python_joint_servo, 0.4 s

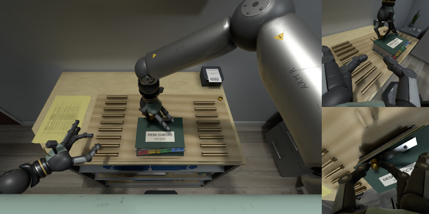R joints 104 -5 -129 88 -50 14 -59, 494 46 109, 1 1 -100, -46 -89 -1, 23, tips 0 -21 145, 23 100 132, 0 19 147, -23 99 132. L joints 11 96 -87 129 37 19 136, 348 263 172, 66 -69 -30, -72 -69 0, 38, tips 0 29 144, 23 -101 130, 0 -27 147, -23 -102 129. Torso joints 826. Base. Head 0 55. Camera 126 4 722, 57 0 -82, 0 -100 0
right.servo_j([1.808, -0.088, -2.245, 1.539, -0.874, 0.248, -1.031])
right.gripper.move(0.023)
right.move_thumb(0.000, -0.021, 0.145)
right.move_index(0.023, 0.100, 0.132)
right.move_middle(0.000, 0.019, 0.147)
right.move_ring(-0.023, 0.099, 0.132)
left.servo_j([0.199, 1.669, -1.518, 2.252, 0.647, 0.331, 2.371])
left.gripper.move(0.038)
left.move_thumb(0.000, 0.029, 0.144)
left.move_index(0.023, -0.101, 0.130)
left.move_middle(0.000, -0.027, 0.147)
left.move_ring(-0.023, -0.102, 0.129)
torso.move(0.826)
base.move(0.000, 0.000, 0.000)
head.move(0.001, 0.959)

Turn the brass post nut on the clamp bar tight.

right.servo_j([1.689, -0.017, -2.072, 1.501, -1.068, 0.148, -0.250])
right.gripper.move(0.004)
right.move_thumb(0.000, -0.005, 0.138)
right.move_index(0.023, 0.097, 0.135)
right.move_middle(0.000, -0.004, 0.137)
right.move_ring(-0.023, 0.096, 0.134)
left.servo_j([0.198, 1.669, -1.518, 2.253, 0.647, 0.330, 2.369])
left.move_index(0.023, -0.103, 0.129)
left.move_ring(-0.023, -0.102, 0.130)
